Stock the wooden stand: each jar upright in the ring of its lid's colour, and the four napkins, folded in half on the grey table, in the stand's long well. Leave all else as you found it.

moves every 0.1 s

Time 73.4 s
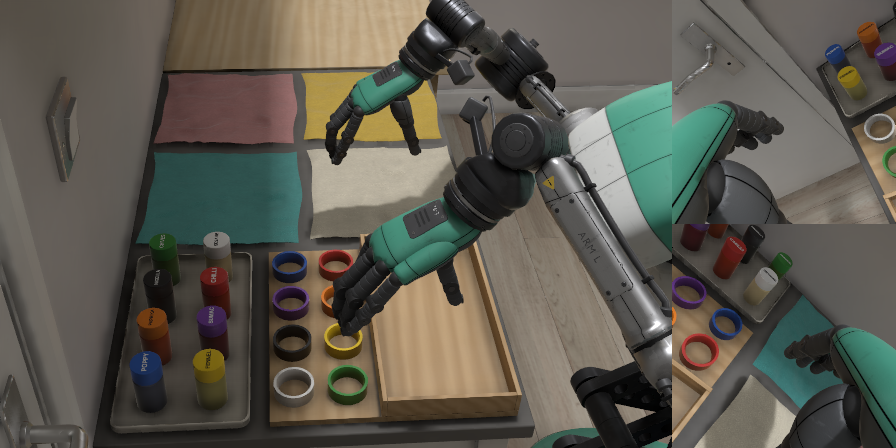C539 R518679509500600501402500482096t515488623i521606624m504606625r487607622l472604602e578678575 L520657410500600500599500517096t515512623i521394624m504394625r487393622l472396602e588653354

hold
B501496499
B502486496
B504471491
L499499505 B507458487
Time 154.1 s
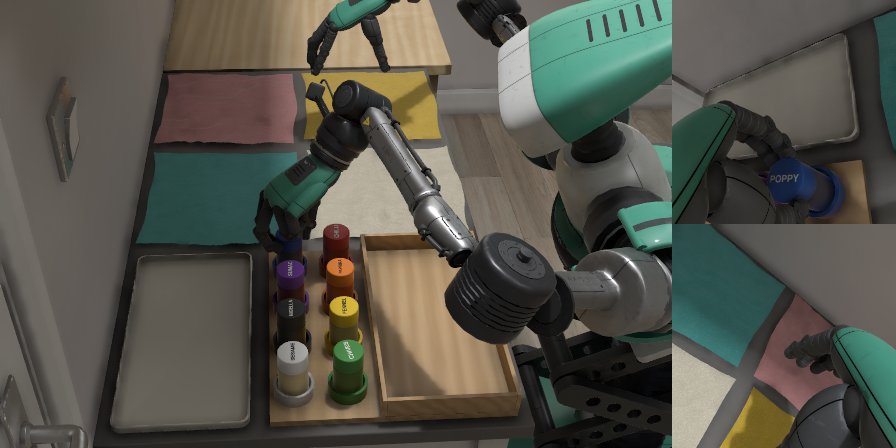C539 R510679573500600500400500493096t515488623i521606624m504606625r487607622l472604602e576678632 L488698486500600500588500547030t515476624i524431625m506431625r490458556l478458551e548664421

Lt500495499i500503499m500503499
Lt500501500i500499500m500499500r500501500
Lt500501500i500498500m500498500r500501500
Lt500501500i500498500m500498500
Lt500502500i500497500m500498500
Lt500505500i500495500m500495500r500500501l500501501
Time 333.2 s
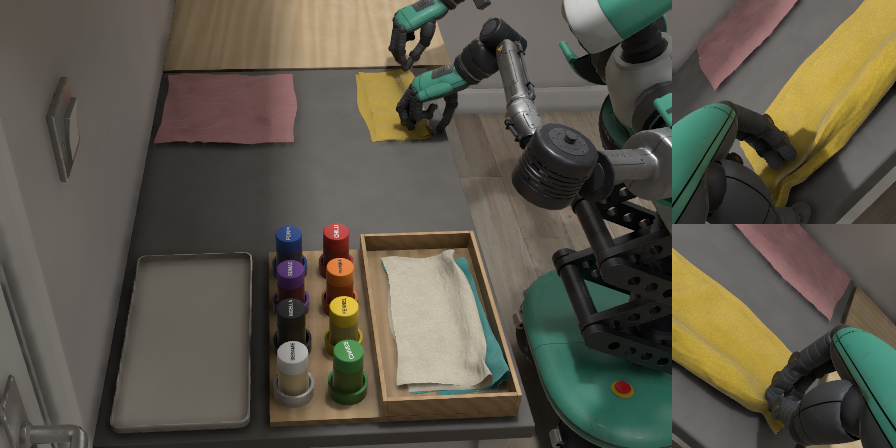C539 R540710633490599497404489475000t518548622i523554625m507549623r490543556l478542551e618687707 L546715587494600502598506481037t515479625i524427625m506427625r490460566l479461559e580675495

hold
hold
hold
L498504500t500498500i500501500m500501500
R500500500 Lt501493499i500503500m500503499r500500498l500500499
L497504500t501487497i500506499m500506498r500500497l501500497
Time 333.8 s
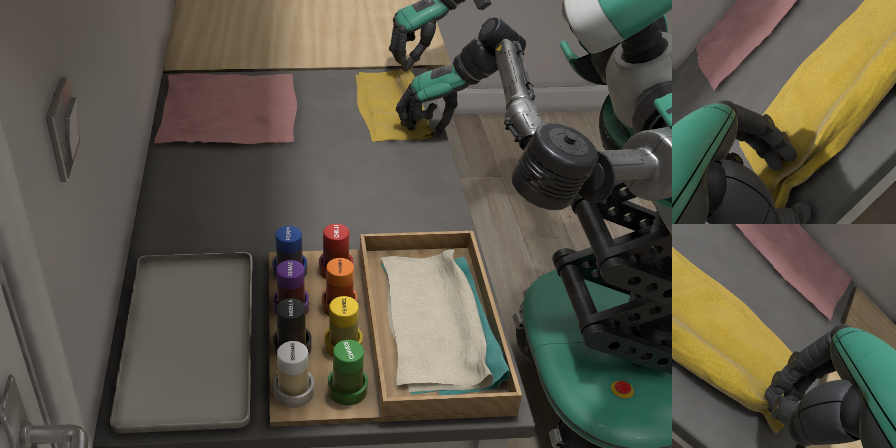C539 R541710633490599497404489475000t518548622i523554625m507549623r490543556l478542551e618687707 L546715587495600502598506481036t515480624i524429625m506429625r490460565l478461559e579675496

L496504500t501486497
L495503500500500502500t501483497i499506499m500506499r500500497
L496502501t501490499i499503500m500503500r500500497l501499498
Lt501491498i499504499m500504499l500500498
L498501500500500501500t501491498i500505499m500505499r500500497l500500498e501496500
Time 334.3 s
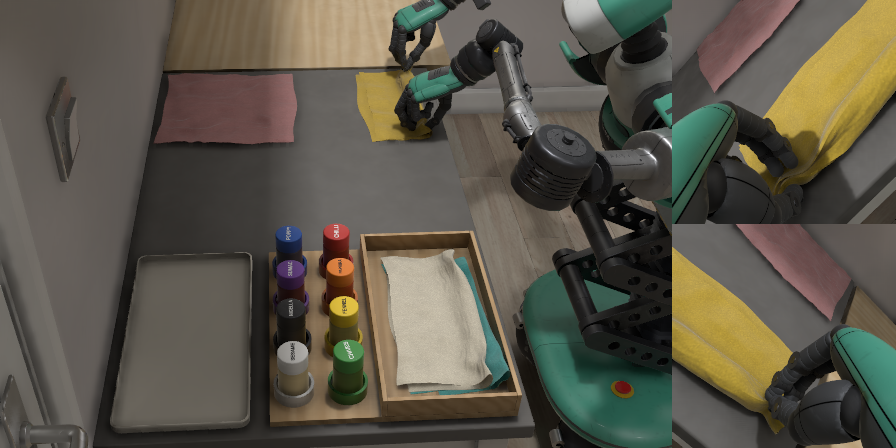C539 R540710633490599497404489475000t518548622i523554625m507549623r490543556l478542551e618687707 L544715588493600502598507481012t516463622i523436624m506436623r490460561l479460555e579676496

L497501500i500505499m500505499l500500498
L498500500500500501500m500504500r500499497l500499498
L498500500500500502500t500496499i500504500m500503500l500499498
Lt500496499i500504500m500503500r500499498l500499498
L499500500m500504499r500499498
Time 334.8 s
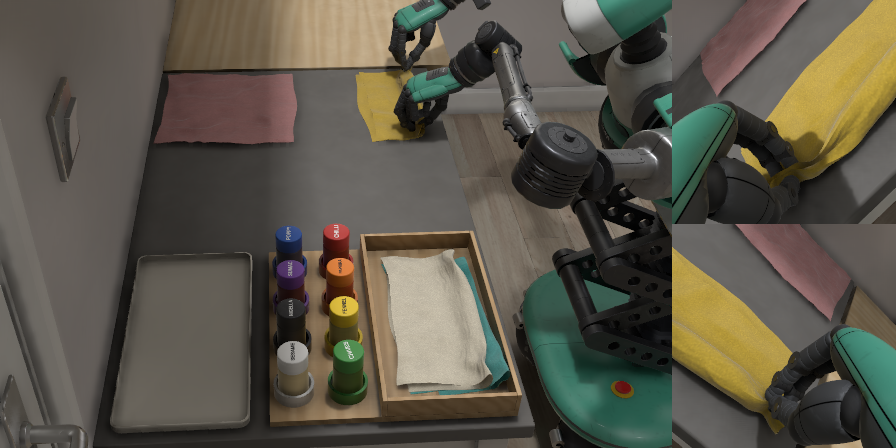C539 R540710633490599497404489475000t518548622i523554625m507549623r490543556l478542551e618687707 L543715588491600502598509481000t517457621i523442624m506441623r490459557l478459552e579675496

Li500503499l500499499
Lt500498500m500503500r500499499
Lt499501501i500501500m500501501r500498499
Lt499503502i500500501m500500501
Lt499504502m500499501r500499501l501500501
Lt499504502i500499501r500501502l501501502
Lr500501503l501501503
Lt499502501i500501500m500501500r500501504l500501503
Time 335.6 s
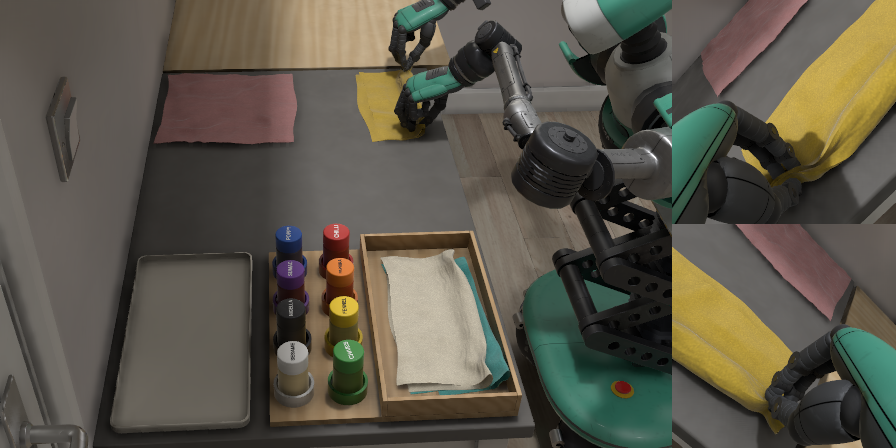C539 R540710633490599497404490475000t518548622i523554625m507549623r490543556l478542551e618687707 L543715588491600502598509481002t516459622i523442625m506442625r490458559l479459553e579675496

Lt500496499i500504499m500504499r500501502
Lt500491497i499507498m500507498r499500500l500500499
Lt500489496m499507497r499499497
Li499507498
Lr500499497l500499498
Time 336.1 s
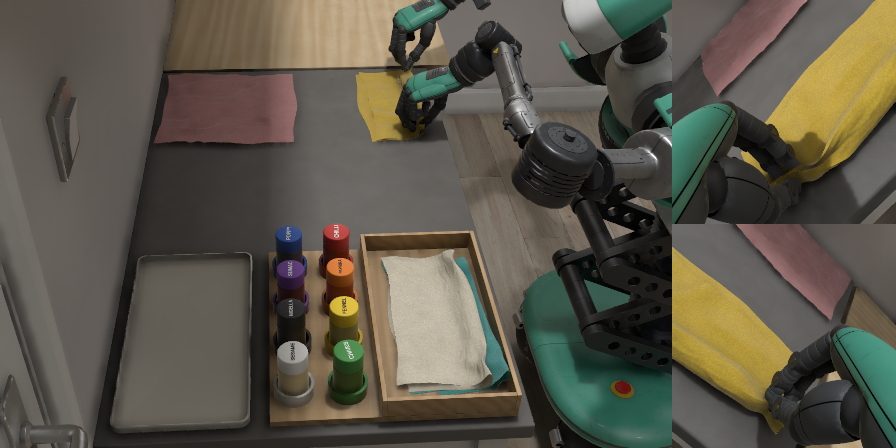C539 R540710633490599497404490475000t518548622i523554625m507549623r490543556l478542551e618687707 L543715588491600502598509481000t516458623i523443625m506444624r490458557l478459553e579675496

hold
Lm500506497
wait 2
R499498500 L500498500
R498497500 L499495500l500500499
R497496500 L498492500
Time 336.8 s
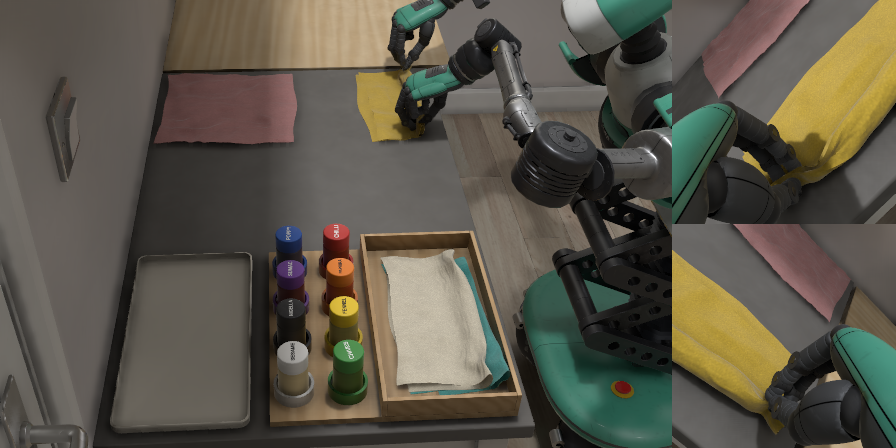C539 R540709633490599497404490475000t518548622i523554625m507549623r490543556l478542551e618687707 L543714588491600502598509481000t516458623i524443625m506444624r490457556l478458551e579674496

R497495500e497495500 L497489499
R498495499 L497487499
R498494499 L497486499
R497495500 L496488500
R496495500 L496488500
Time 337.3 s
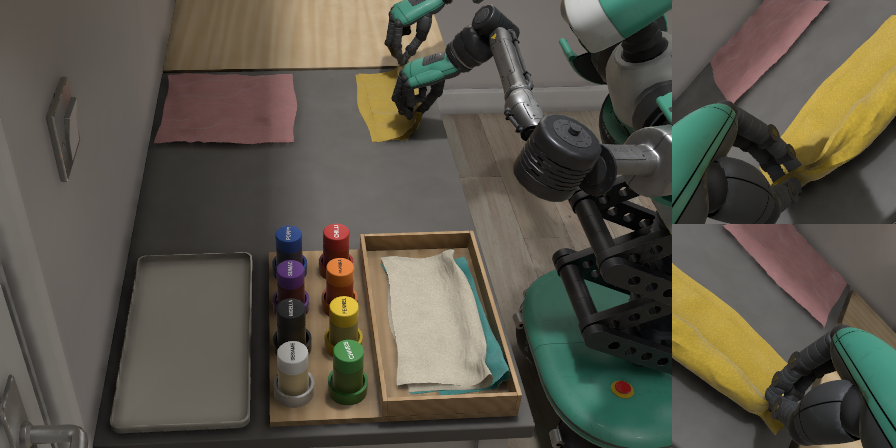C539 R538707633490599497404489475000t518548622i523554625m507549623r490543556l478542551e616685706 L541708587491600502598509481000t516458623i524443625m506444624r490457556l478458551e580672496

R497495500 L497488499
R497495500 L497488499
R498495500 L497490499
R498496500 L498493500
L499496500500500501500
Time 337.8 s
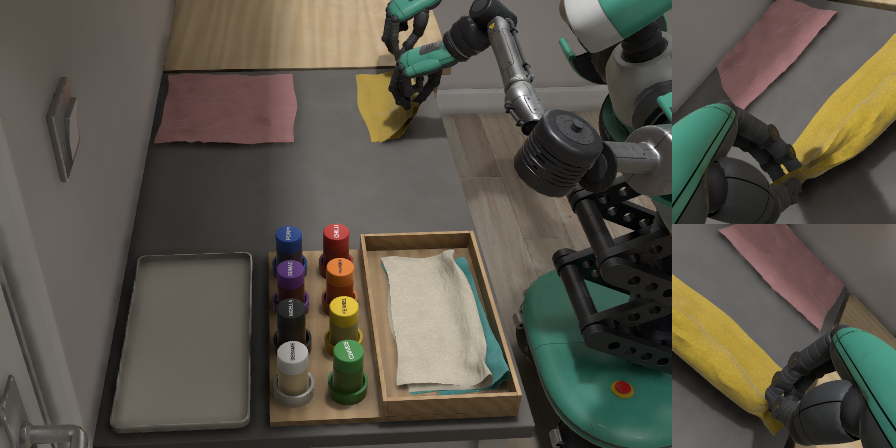C539 R537704633490599497404490475000t518548622i523554625m507549623r490543556l478542551e614685706 L539703587491600502598509481000t516458623i524443625m506444624r490457556l478458551e580670497

L500498500
hold
hold
R498498499500500499500t500516492i498487495m498494497 L498497500
R495496499t500514493i498489495m498495497 L496495499
R493493499t500512495i498490496m499496498 L494494499
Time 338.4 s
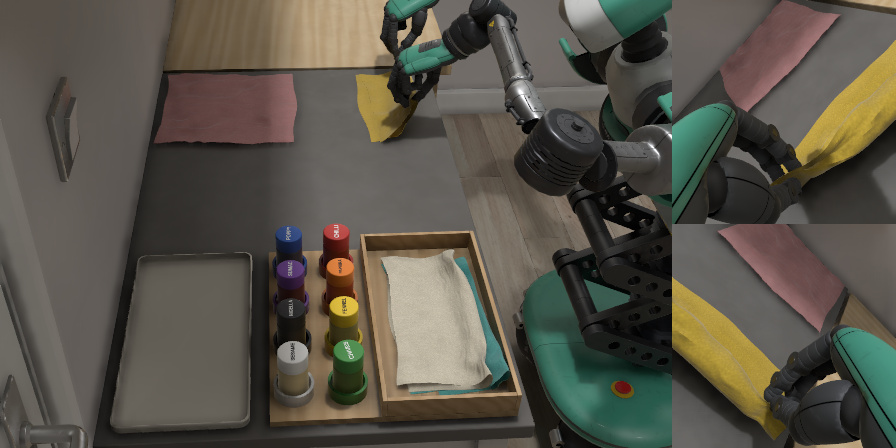C539 R536703633491600497404490475000t516549621i524554625m506547622r490543556l478542551e613684705 L538701587490599502598510481000t516458623i524443625m506444624r490457556l478458551e580670497

R493492500t501510496m500498499 L493493499
R493491500t501509496i497491496 L493490500
R492489499t500509496i497491496m500499499 L492489499
R491487499t500508496 L491488499500500499500
R490486499i498491497e491492496 L490487499
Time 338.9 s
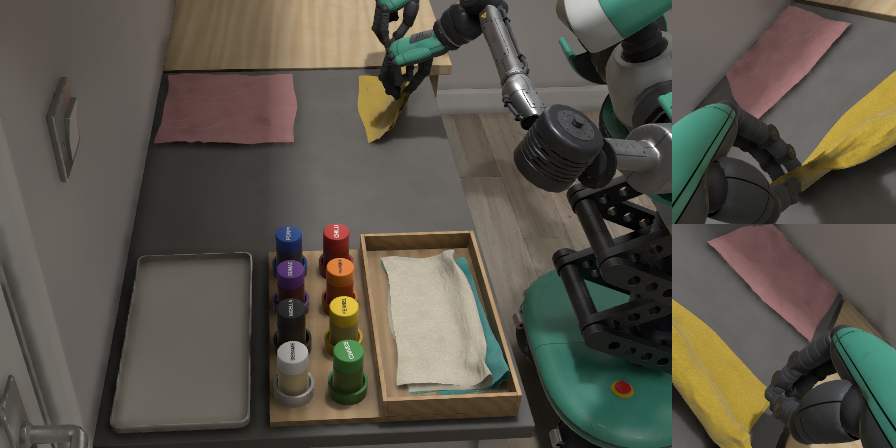C539 R531698633491600497404491475000t517549621i524555625m506547622r490543556l478542551e608683703 L534697587491600502598509481000t516458623i524443625m506444624r490457556l478458551e580669498

R490485500t500508497m500499500e490492495 L491485499
R490484500t499500500i499494498m500502501r500501498l500501498e489493494 L491483499t500490496
R490484499500500499500t498495501i500497499m500504502r500500499l500500499e488493493 L491483499m500505498
R490482499m500504502r500499502l501499502e489492493 L491482499500500500500
R491482500r500498504e490491493 L491482499e500495503
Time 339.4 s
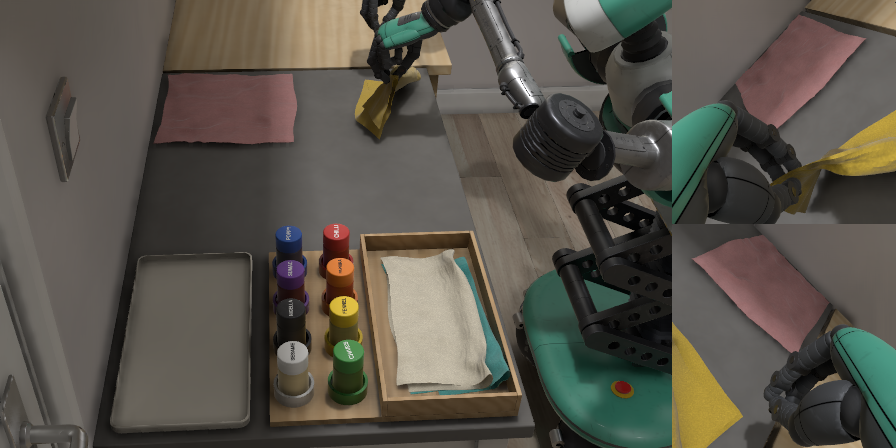C539 R526690632492600497404491475000t517547622i525555626m506548622r490543555l478542550e603678700 L529688586491600502598509481000t516458623i524443625m506444624r490457556l478458551e580666501

R492482500t499497501m500504502r500499504l501499503e495495496 L492482499e501493506
R492481499501500500500r500499503l500499502e490491492 L492482499500500499500e501492507
R492482499501500499500t499497501l500499502 L492482499e501491508
R493481498 L493480500e501491508
R495483499m500504502 L496483499
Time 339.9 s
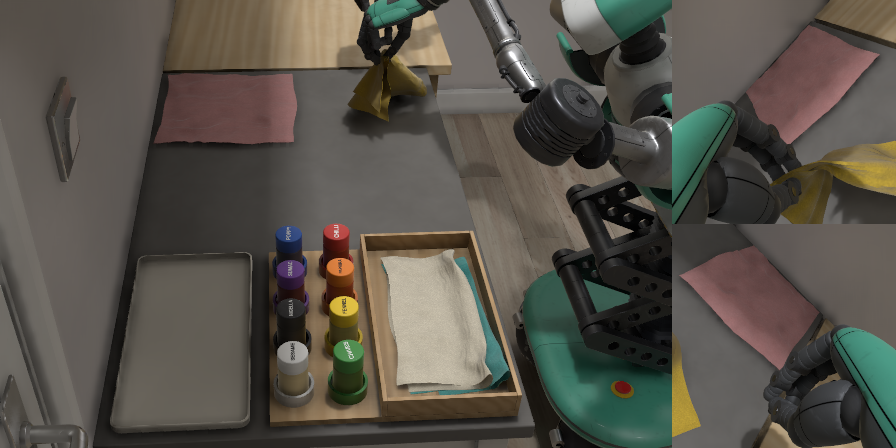C539 R521680632493600498404493474000t517546622i525554626m505549623r490541560l478540554e598674696 L525678586493600502598508480000t516458623i524443625m506444624r490457556l478458551e581662504

R496485500 L496486499
R496489500 L496489499
R497493499 L497493500
L500497500500500500500
R501499500 L501499500
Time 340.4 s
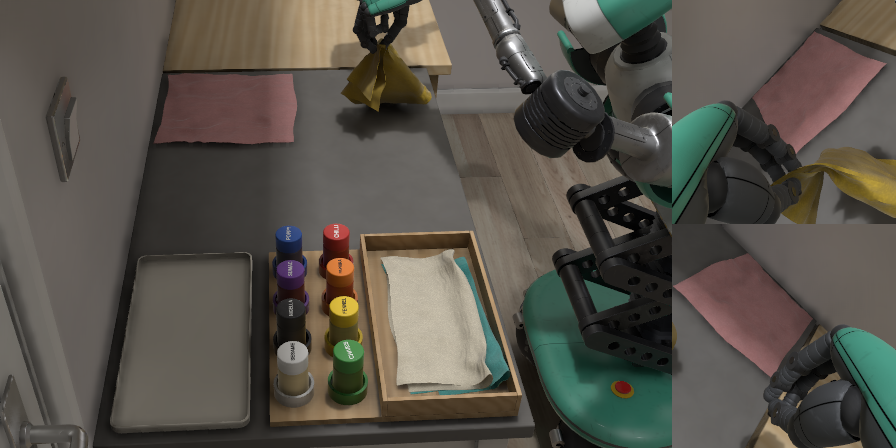C539 R519675632493600498404493474000t516544622i524553625m505552625r490541560l478540555e596672694 L523674585493600502598507480000t516458623i524443625m506444624r490457556l478458551e581660506

Rm500499500
hold
hold
hold
Rt500500501i499498500
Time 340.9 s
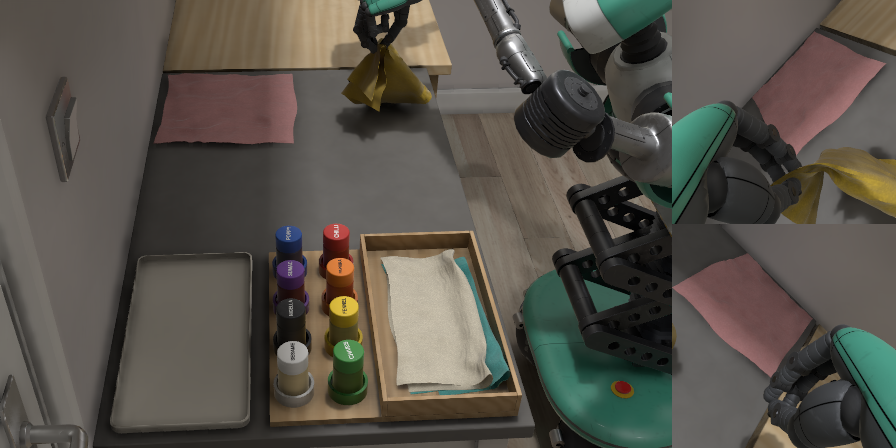C539 R519675632493600498404492474000t516544622i524553625m505552625r490541560l478540555e596672694 L523674585493600502598507480000t516458623i524443625m506444624r490457556l478458551e581660506

hold
Rt500501500
Ri499498499
hold
hold
R501501499500501500500r500500501 L501501498500501500500
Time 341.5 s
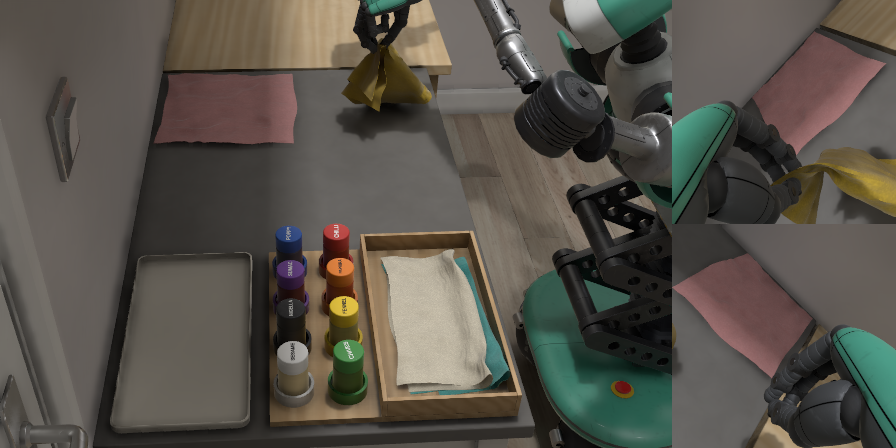C539 R519675632493600498404492475000t516544623i524553626m505552625r490541560l478540555e596672694 L523674585493600502598508480000t516458623i524443625m506444624r490457556l478458551e581660506

R502502498t500498500i500500499m500501500r500500502l501500502 L502502495500502500500
R503502497500502500500t500490501i500506500m501508500r500499505l500500502 L502502493500502500500
R504502497500502500500t500493501i500503500m501505500r500499505 L502503492500503500500
R504502497500502500500t500489501i500508500m501509500r500499503l500500502 L503504492500504499500
R505503496500503500500t500496501i500503500m500503501r500500502 L503505490500504499500
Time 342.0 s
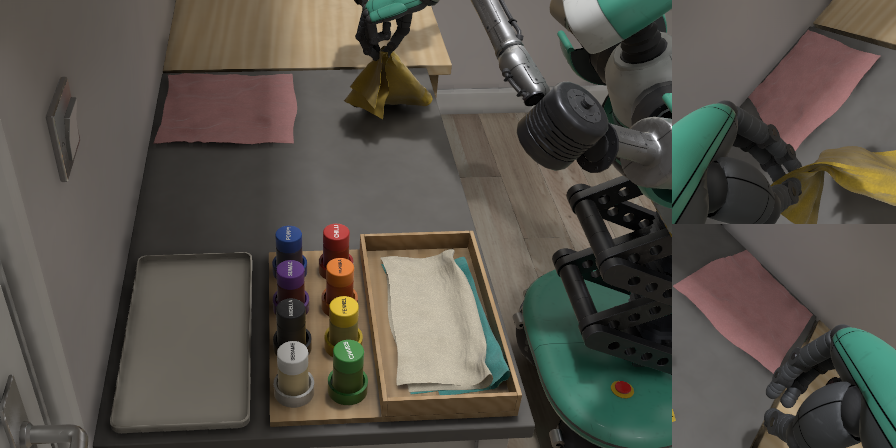C539 R521677630493600498403492478010t516534624i524559625m506559625r490540565l478540557e596672694 L524676582493600502597507475000t516458623i524443625m506444624r490457556l478458551e581662501

R505504495500503500500t499492500i500508500m500508500l500500502 L503505490500504500500
R505504495500503500500t499497500i500503500m500503500 L503506489500504500500
R506504494500504500500t500492500i500508500m500507500 L504506489500504500500
R506504494500504500500t500491500i500509500m500509500 L504506489500505500500
R507504493500504500500l501499501 L504507489500505500500
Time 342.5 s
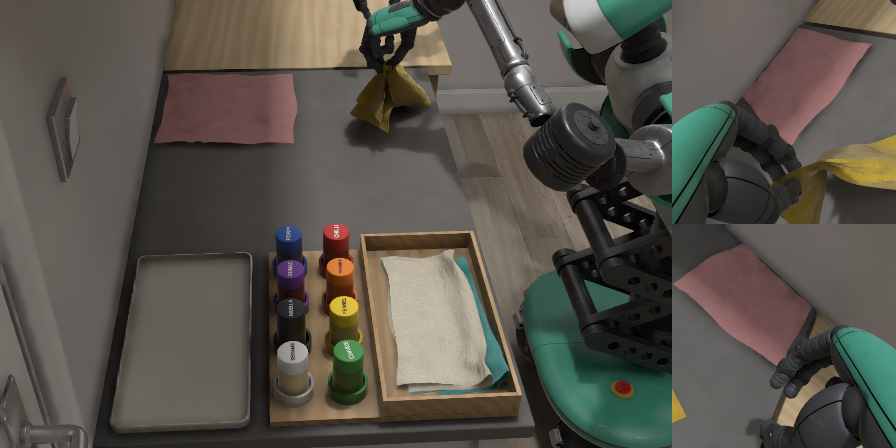C539 R524679627492600499401492485031t515524624i524570625m506570625r490540566l478540559e596672694 L526679576493600503594507467000t516458623i524443625m506444624r490457556l478458551e583666494

R506504493500505499500 L504508489500505500500
R506505493500505499500 L504509489500505500500
R507505493500505500500 L504509489500505499500
R507504492500506500500 L504509489500505499500
R507504492500506500500 L504509490500505500500e507507486
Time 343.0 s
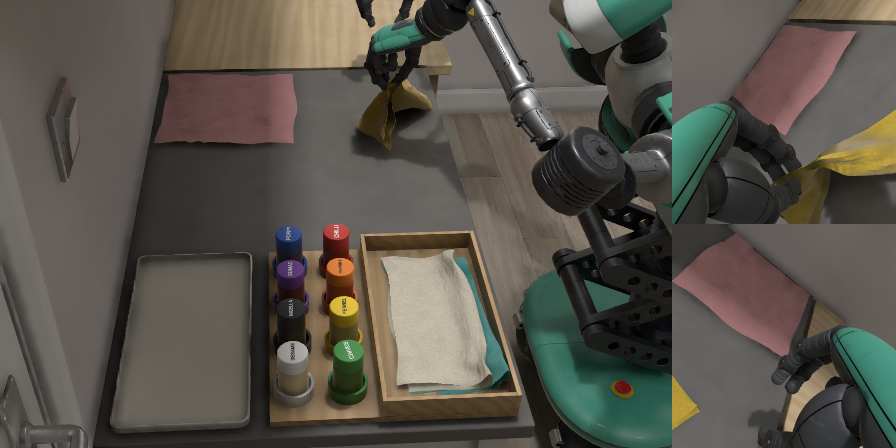C539 R527682624493600499400493495036t515521624i524572625m506573625r490540566l479539560e595671693 L528684570494600503591507458000t516458623i524443625m506444624r490457556l478458551e585671487

R506504492500505500500 L504510490500504500500e507506487
R506504493500505500500 L504510491500504500500e507505488
R506504493500506499500 L504510492500504500500e506507489
R506503493500506499500 L503509492500504500500
R505502493500505500500 L503509492500504500500
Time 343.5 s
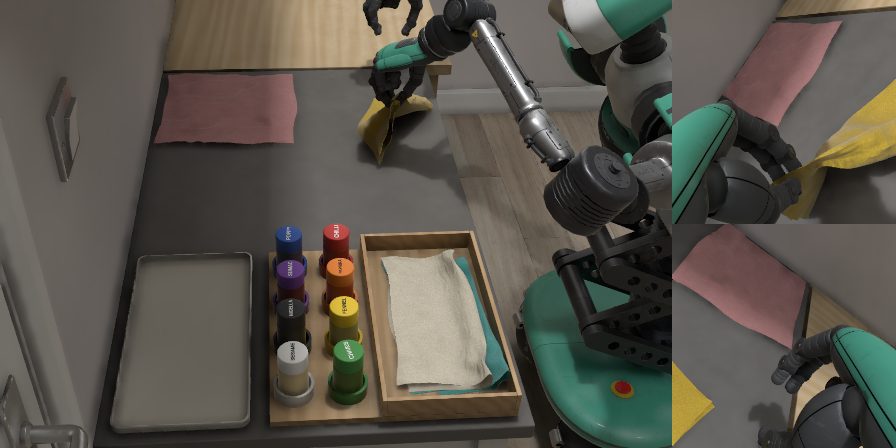C539 R530684620493600500400494505036t515521624i524572625m506573625r490540566l479539560e593670691 L530690565494600504587507452000t516458623i524443625m506444624r490457556l478458551e589675481

R505502494500504500500 L503507493500503500500
R504502495500504500500 L503506495500503500500
R504502496500504500500 L502506496
R502501497 L501504497500501500500
hold
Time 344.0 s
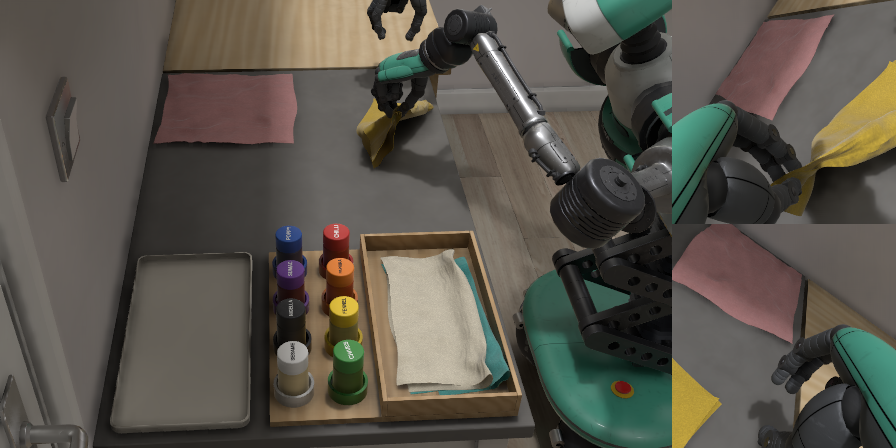C539 R532685617493600500401493511036t515521624i524572625m506573625r490540566l479539560e592669689 L531693563494600504585507448000t516458623i524443625m506444624r490457556l478458551e591677478

hold
hold
hold
hold
hold
hold
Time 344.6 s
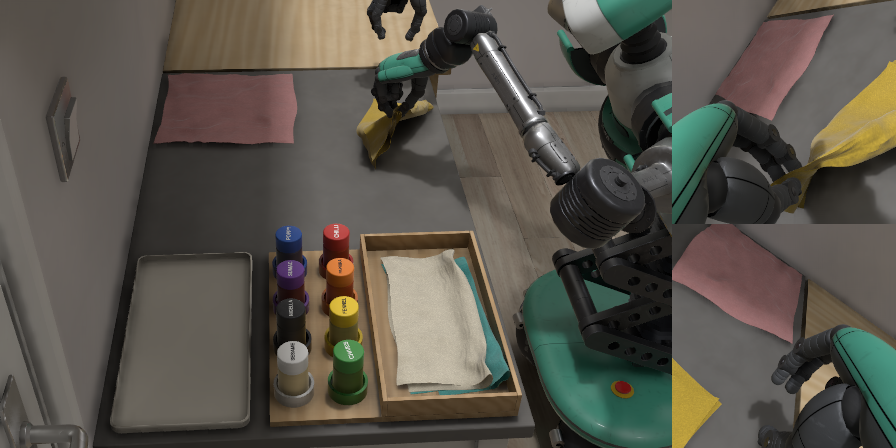C539 R532685618493600500401493511036t515521624i524572625m506573625r490540566l479539560e591669689 L531693563494600504585507449000t516458623i524443625m506444624r490457556l478458551e591677478

hold
R502502499t500499500i500501500m500501500 L500499500500501500500
R503505498500501499500 L500499500500503500500
R505509495500502499500 L501499500500505500500
R507513492500503500500 L500499500500506500500
R509518490500503500500 L500499500500508500500
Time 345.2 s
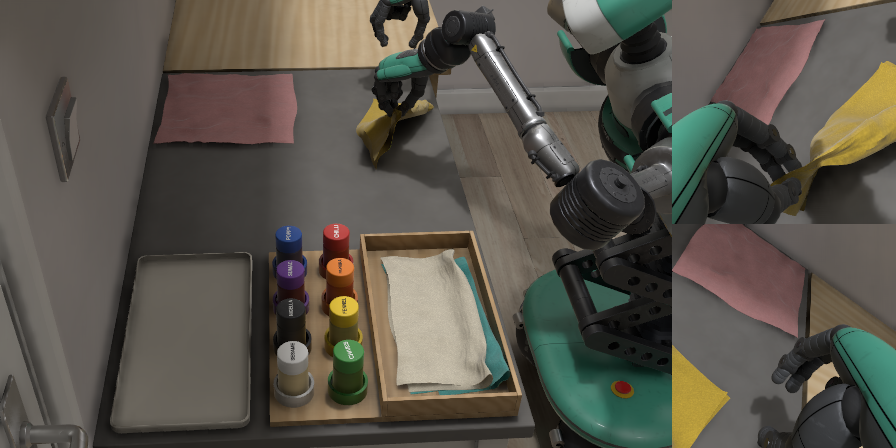C539 R534689616494600500401494513038t515521624i524573625m506574625r490540566l479539560e591669689 L531692563494600504582507443000t516458623i524443625m506444624r490457556l478458551e591678477

R511523488500504500500 L500499500500510500500
R512526486500505500500e493500493 L500499500500510500500
R512526485500505500500e493499493 L500499499500508500500
R513523486500504499500 L501499499500505500500
R512520486500503499500 L501501500500503500500
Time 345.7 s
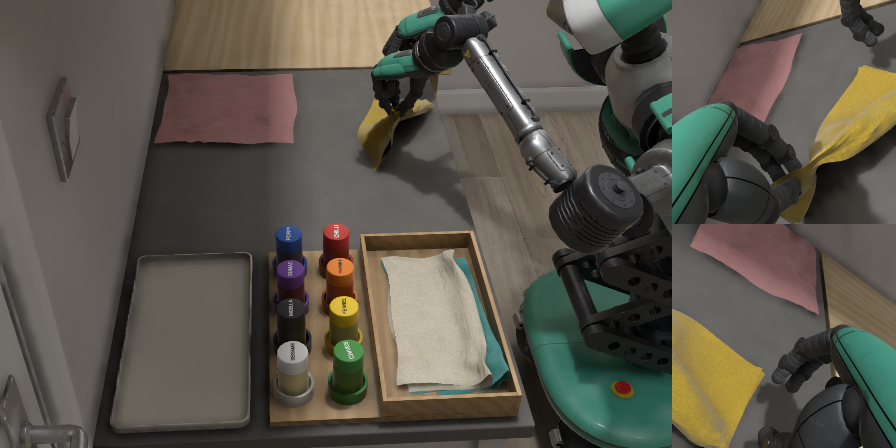C539 R540702609494600501402494521038t515521624i524573625m506574625r490540566l479539560e587670685 L531692563495600505572507431000t516458623i524443625m506444624r490457556l478458551e591680477

R510513485
R510511484
R510509484
R509507486
R507504490
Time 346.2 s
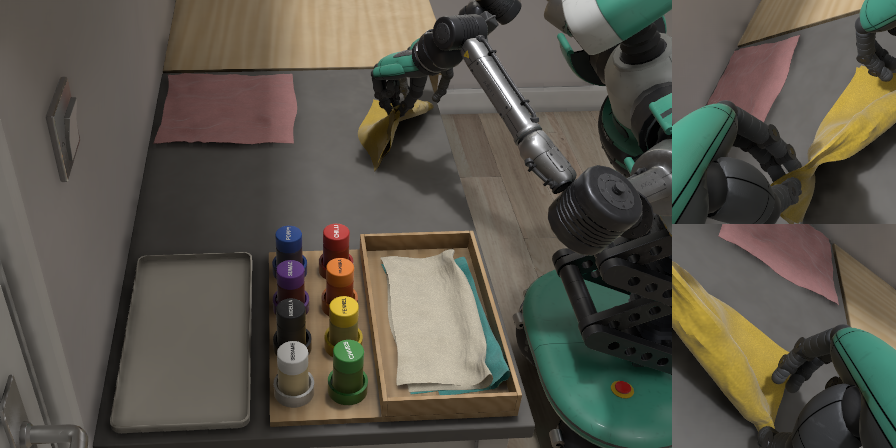C539 R545708601495600501403494523038t515521624i524573625m506574625r490540566l479539560e582669680 L531692563495600505572507431000t516458623i524443625m506444624r490457556l478458551e591680477

R505502493 L500499500
hold
hold
hold
R499501499
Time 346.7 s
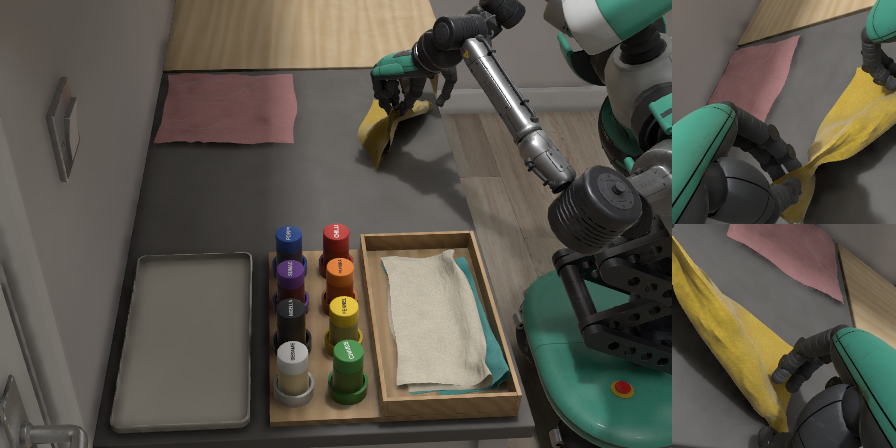C539 R547709599495600501403495523038t515521624i524573625m506574625r490540566l479539560e581669678 L531692563495600505572507431000t516458623i524443625m506444624r490457556l478458551e591680477

R498503498
R499506498
R500507500
R501508500
R500509500
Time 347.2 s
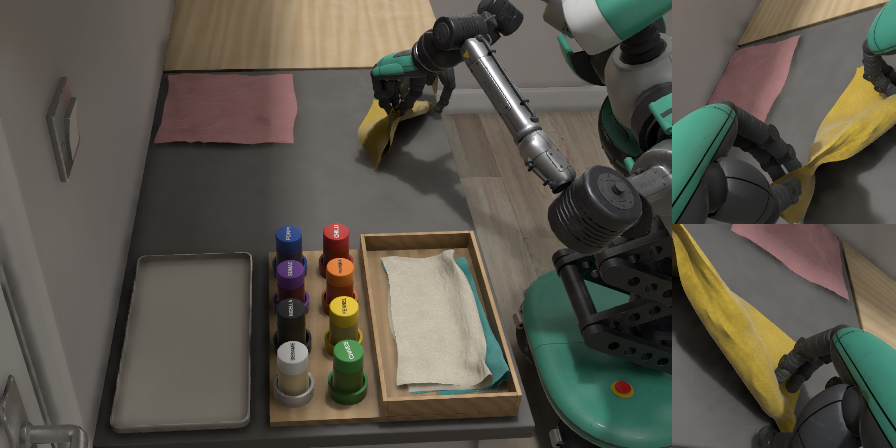C539 R546713598495600501403495523038t515521624i524573625m506574625r490540566l479539560e580670678 L531692563495600505572507431000t516458623i524443625m506444624r490457556l478458551e591680477

R500508500
R500507500
R500505500
R501504500
R501503500
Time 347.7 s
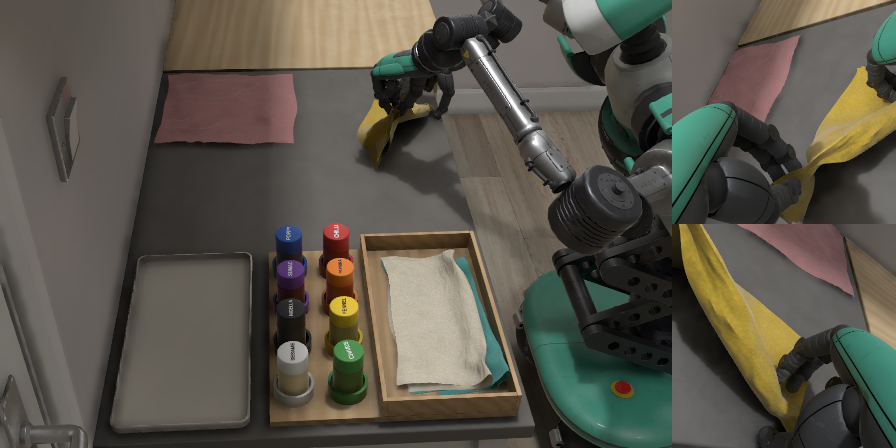C539 R546716598494600501403494523037t515521624i524573625m506574625r490540566l479539560e580672678 L531692563495600505572507431000t516458623i524443625m506444624r490457556l478458551e591680477

hold
R500503500t500499501
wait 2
Rt501498500
R500503501t501501500
R499503501t501507499i500497500m500497500r500500498l500500499
R498503501501500501500t501512498i500495499m500495499r500500497l500500497
Rt501517496i499492498m500493498l501500497
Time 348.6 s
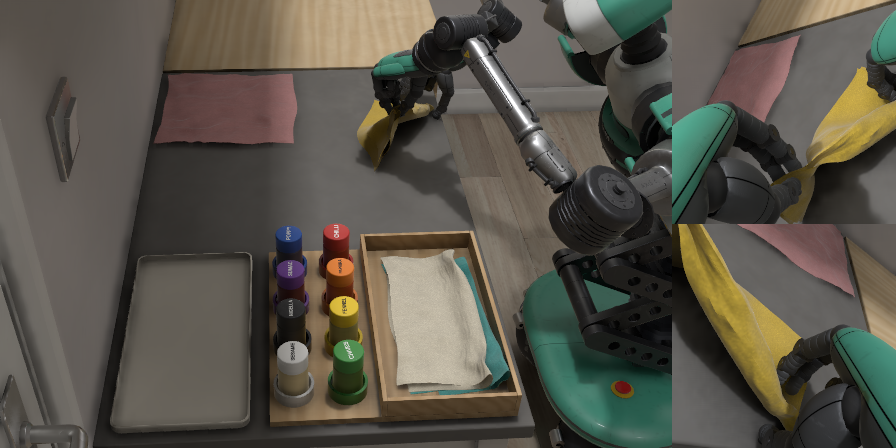C539 R546716598495600501403495522034t515522624i524571625m506571625r490540565l479539559e580672678 L531692563495600505572507431000t516458623i524443625m506444624r490457556l478458551e591680477

R497503501t501515497i499495499r500500497
R497502501500500501500t501511498i499495500m500495499r500500497l501501497
R498500501500500502500t501507499i500496500m500496500
Rt500506499i500496500m500496500r500500497
R499500500t500506498i500495499m500495499r500500497l500500498
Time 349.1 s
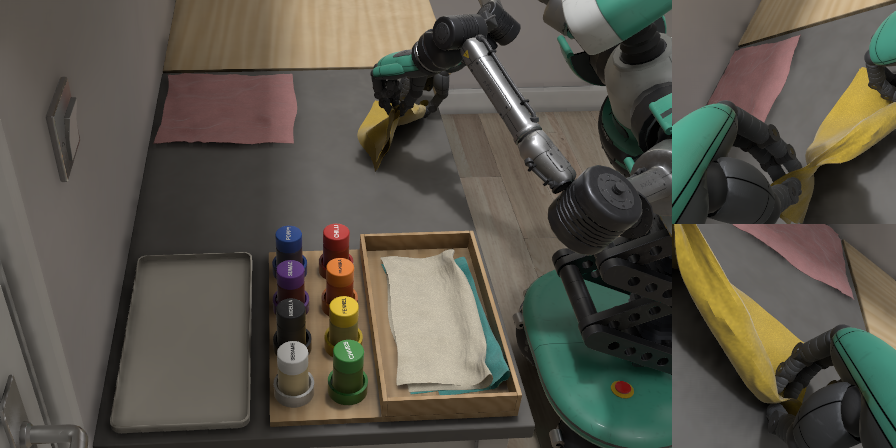C539 R545716599493600501403493522007t516541621i523563624m506563623r490540560l479540554e580672678 L531692563495600505572507431000t516458623i524443625m506444624r490457556l478458551e591680477

R499500500t500505499i500495499m500495499l500500498
R499500500501500501500t500505499i500495499r500501497l500500498
R499500501m500497500l500501498
R499499500t500504499i500496500m499497500
Rm499496500r499501499
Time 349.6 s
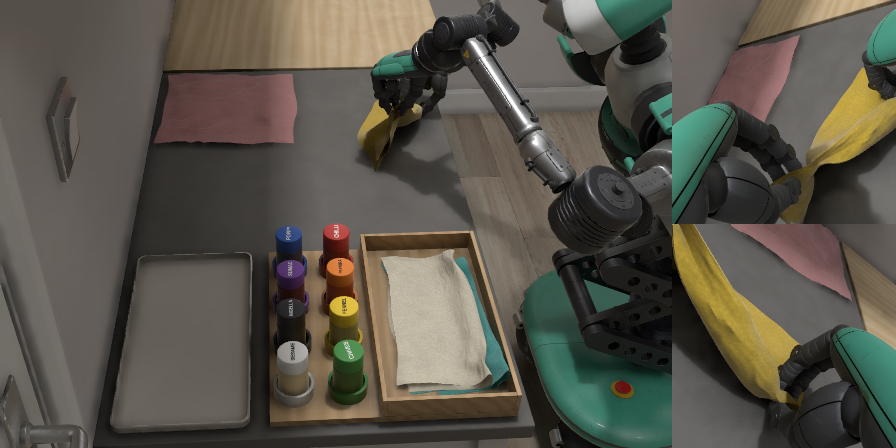C539 R544716599492600502403492522000t516544621i523559624m506559623r491541557l479541551e580672678 L531692563495600505572507431000t516458623i524443625m506444624r490457556l478458551e591680477

R500500500t500505498i499495499l500501499
Rt500506498m500496499r499501499
Ri499495499m500496499r500501499
Rt501507498r500502499
hold
Rt501508497i500494498m500495498
hold
R500499501 L500499500
R500496501500499500500i499494498 L500497500
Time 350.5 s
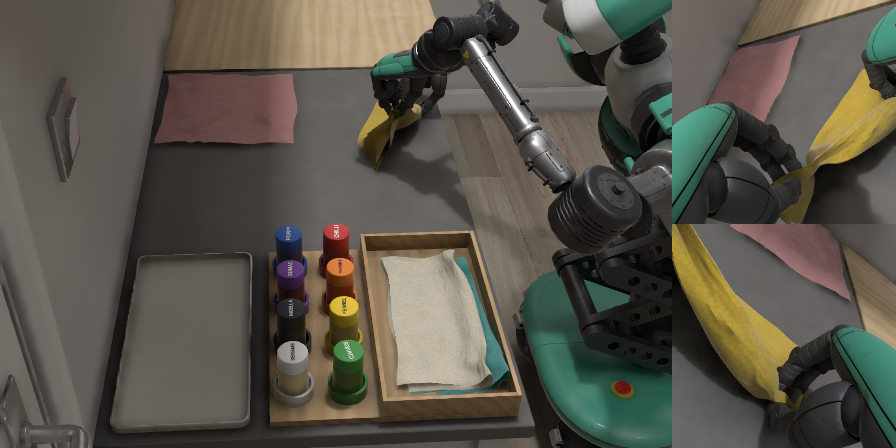C539 R544716599492600502403492522000t516543621i524558625m506557624r490543556l478542550e580672678 L530692563495600505572507431000t516458623i524443625m506444624r490457556l478458551e591680477

R499492502500498500500 L500495500
R498490503500497500500 L500493500500499500500
R498489504500496500500t500509497 L500493500
R498488504500496500500 L499493499500498500500
R497486504500496500500 L499493499500498500500
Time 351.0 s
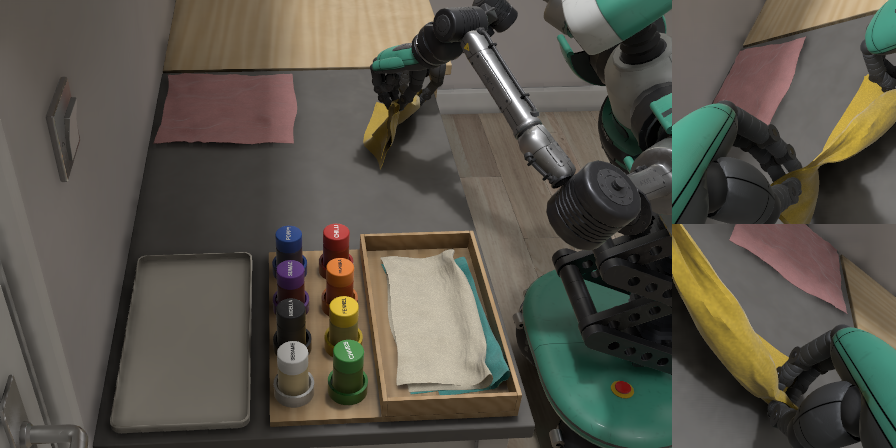C539 R543710601492600501402492516000t516543622i524558625m506557624r490543556l478542550e582672681 L530689563495600505573507432000t516458623i524443625m506444624r490457556l478458551e590679478

R496485504500495500500i499493498m500495498 L499492499500497500500
R495485504500495500500 L499491500500497500500
R494484505500495500500e508495507 L499491500500497500500
R494482505500494500500m500494498 L499491499500497500500
R494481505500494500500 L499490499500496500500
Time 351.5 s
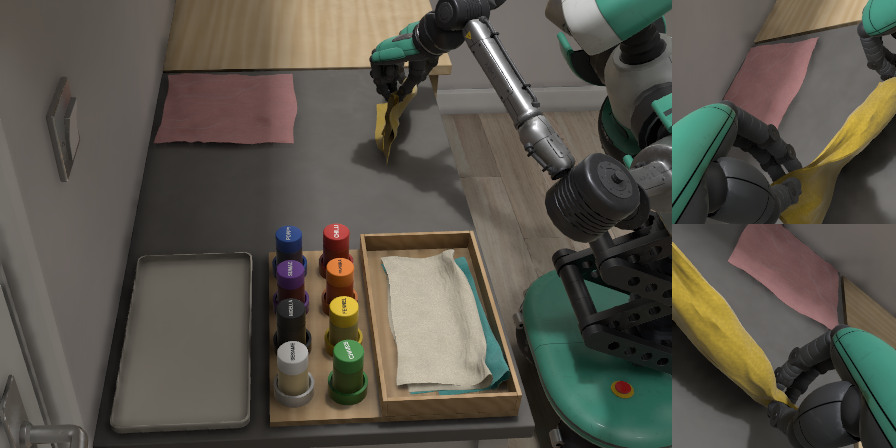C539 R539702603492600501401492506000t516543622i524558625m507557624r490543556l478542550e586670684 L529684562495600505577507436000t516458623i524443625m506444624r490457556l478458551e590677479

R492480505499494500500t500510497 L499489499500495500500e501491502
R491479505500493500500 L498489500500494500500e501489503
R490478505500493500500i498493497 L498489499500494500500
R489478504500493499500t500511496i498492497m499493497 L498490499500493500500
R488479504500494499500 L498490499500493500500
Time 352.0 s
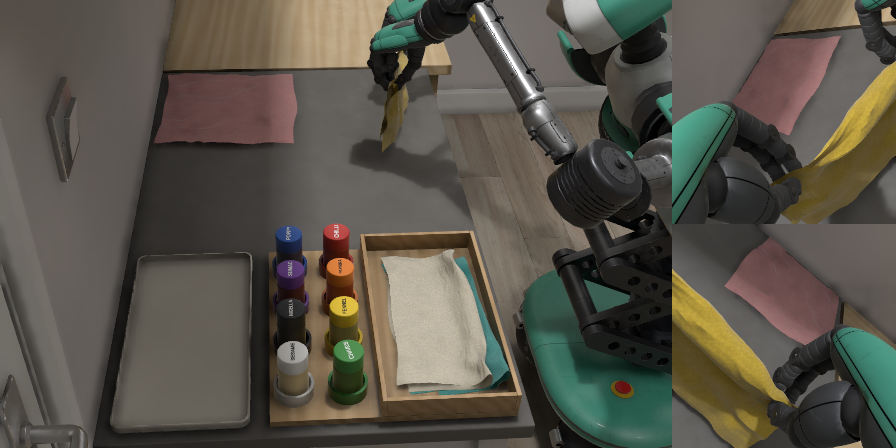C539 R534691605493600500400493494000t516543622i523558625m506557625r490543556l478542550e588668686 L528679562494600504584507446000t516458623i524443625m506444624r490457556l478458551e590672481

R488479503500494500500 L498490499500493500500
R489481502500494500500 L498491499500493500500
R490482502500495500500 L498492499500493501500
R491484502500495500500 L498493500499493501500
R492485501500495501500 L498493500500494500500
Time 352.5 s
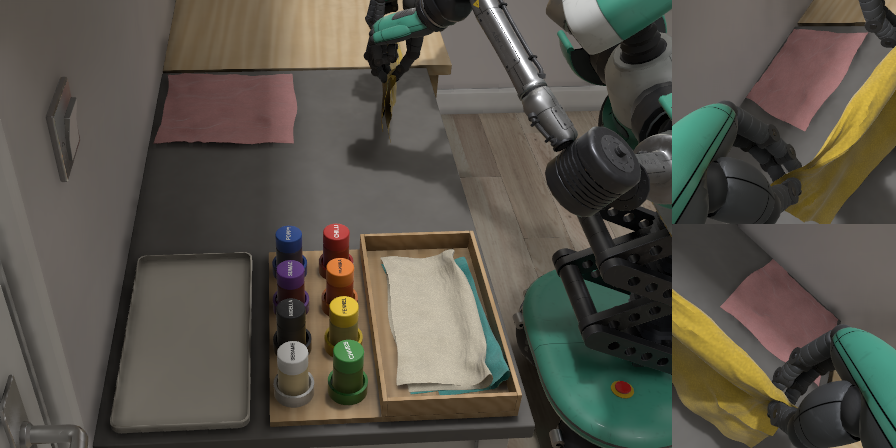C539 R528681607493600499402493484000t516543623i523558625m506557625r490543556l478542550e587667684 L527674562493600503590507457000t516458623i524443625m506444624r490457556l478458551e589669483

R492486501499496501500 L499493500500494500500
R493487501499497500500 L499494499500494500500
R493489500500497500500 L498494499500495500500
R493490500500497501500 L498495499500495500500
R494491500500497501500 L499496500500495500500
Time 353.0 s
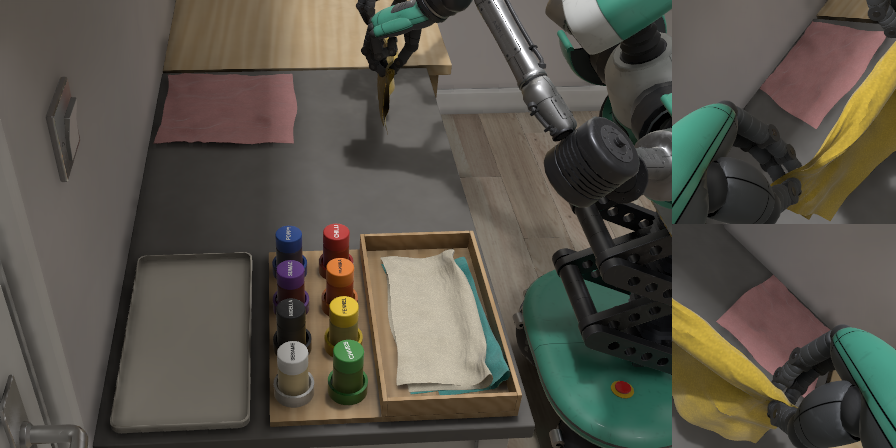C539 R524676607493600498403493478000t516543623i523558625m506557625r490543556l478542550e586666682 L526672561493600503594507465000t516458623i524443625m506444624r490457556l478458551e589666485

R495491501500498500500 L499496500500496500500
R496492500500498500500 L499497500500496500500
R496494500 L499498499499496500500
R497496500500499500500 L500498499
L500498500500499500500
